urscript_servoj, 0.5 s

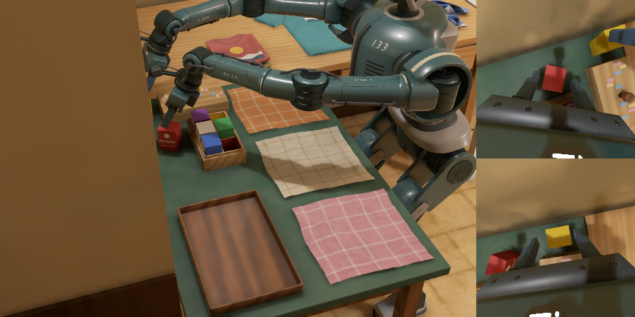R joints 92 32 -87 56 -103 69 -155, 702 -265 111, 47 0 -88, 2 -100 1, 69. L joints 94 -10 -92 36 85 -66 19, 655 -96 103, 40 -22 -89, -49 -87 0, 60. Torso joints 264. Base. Camera 834 1271 1062, -20 -75 -63, -96 29 -3
servoj([1.6081, 0.5502, -1.5144, 0.9850, -1.7964, 1.2071, -2.7033]) # right
rq_move(96) # right
servoj([1.6368, -0.1802, -1.6007, 0.6329, 1.4903, -1.1462, 0.3272]) # left
rq_move(115) # left
set_torso([0.264])
set_base([0.000, 0.000, 0.0000])

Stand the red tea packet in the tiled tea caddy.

servoj([1.5823, -0.1764, -1.6118, 0.6376, 1.4565, -1.1031, 0.3345]) # left
set_base([0.000, 0.000, -0.0001])
